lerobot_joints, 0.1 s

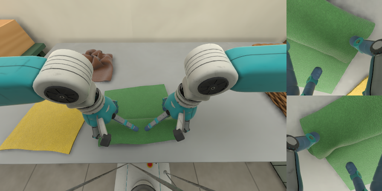R joints 41 31 -79 108 44 -80 59, 293 -98 61, 3 6 -100, 90 44 5, 62, tips 0 -38 123, 96 0 109, 0 38 123, -95 0 109. L joints 34 32 -74 112 39 -84 64, 279 112 61, 4 -5 -100, -95 31 -5, 65, tips 0 39 123, 95 0 110, 0 -39 123, -92 0 112. Torso joints 591. Base. Head 0 54. Camera 149 0 395, 58 0 -81, 0 -100 0
{"right_j1.pos": 41.1, "right_j2.pos": 30.7, "right_j3.pos": -78.7, "right_j4.pos": 108.0, "right_j5.pos": 43.9, "right_j6.pos": -79.9, "right_j7.pos": 59.2, "right_grip.pos": 49, "right_thumb_x.pos": 0.0, "right_thumb_y.pos": -38.0, "right_thumb_z.pos": 123.2, "right_index_x.pos": 96.0, "right_index_y.pos": 0.0, "right_index_z.pos": 108.6, "right_middle_x.pos": 0.0, "right_middle_y.pos": 37.5, "right_middle_z.pos": 123.3, "right_ring_x.pos": -94.9, "right_ring_y.pos": 0.0, "right_ring_z.pos": 109.1, "left_j1.pos": 34.2, "left_j2.pos": 31.8, "left_j3.pos": -73.9, "left_j4.pos": 111.7, "left_j5.pos": 38.8, "left_j6.pos": -84.3, "left_j7.pos": 64.2, "left_grip.pos": 52, "left_thumb_x.pos": 0.0, "left_thumb_y.pos": 39.3, "left_thumb_z.pos": 123.2, "left_index_x.pos": 94.7, "left_index_y.pos": 0.0, "left_index_z.pos": 109.9, "left_middle_x.pos": 0.0, "left_middle_y.pos": -39.2, "left_middle_z.pos": 123.3, "left_ring_x.pos": -92.0, "left_ring_y.pos": 0.0, "left_ring_z.pos": 112.2, "t1.pos": 591.4, "forward.pos": 0.0, "left.pos": 0.0, "turn_left.pos": 0.0, "pan.pos": -0.1, "tilt.pos": 54.4}

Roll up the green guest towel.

{"right_j1.pos": 40.2, "right_j2.pos": 30.6, "right_j3.pos": -79.3, "right_j4.pos": 107.4, "right_j5.pos": 41.9, "right_j6.pos": -78.4, "right_j7.pos": 59.2, "right_grip.pos": 49, "right_thumb_x.pos": 0.0, "right_thumb_y.pos": -37.4, "right_thumb_z.pos": 123.3, "right_index_x.pos": 96.1, "right_index_y.pos": 0.0, "right_index_z.pos": 108.5, "right_middle_x.pos": 0.0, "right_middle_y.pos": 37.2, "right_middle_z.pos": 123.3, "right_ring_x.pos": -94.5, "right_ring_y.pos": 0.0, "right_ring_z.pos": 109.3, "left_j1.pos": 33.7, "left_j2.pos": 31.5, "left_j3.pos": -74.5, "left_j4.pos": 110.8, "left_j5.pos": 37.6, "left_j6.pos": -83.3, "left_j7.pos": 64.0, "left_grip.pos": 52, "left_thumb_x.pos": 0.0, "left_thumb_y.pos": 39.7, "left_thumb_z.pos": 123.3, "left_index_x.pos": 96.6, "left_index_y.pos": 0.0, "left_index_z.pos": 108.0, "left_middle_x.pos": 0.0, "left_middle_y.pos": -39.7, "left_middle_z.pos": 123.4, "left_ring_x.pos": -96.4, "left_ring_y.pos": 0.0, "left_ring_z.pos": 108.0, "t1.pos": 591.4, "forward.pos": 0.0, "left.pos": 0.0, "turn_left.pos": 0.0, "pan.pos": -0.1, "tilt.pos": 54.4}
